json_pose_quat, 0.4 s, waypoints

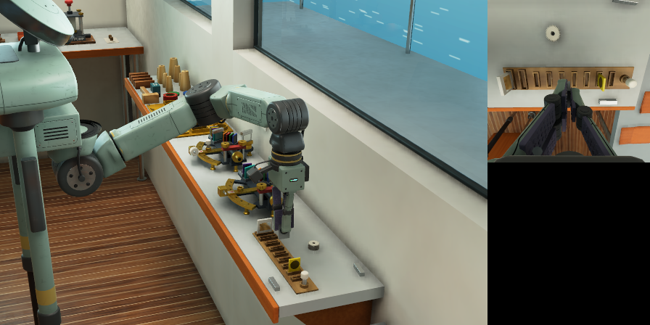R 593 -401 92, 1 -1 -100, -10 -99 1, 3. Base. Camera -28 -1547 776, 38 84 -38, 91 -41 1
{"arm": {"position": [0.593, -0.401, 0.092], "rotation": [0.006, 0.999, -0.052, 0.003], "gripper": 0.003}, "base": [0.000, 0.000, 0.000]}

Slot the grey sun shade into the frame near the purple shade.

{"arm": {"position": [0.616, -0.303, 0.128], "rotation": [0.001, 0.999, -0.052, 0.001], "gripper": 0.000}}
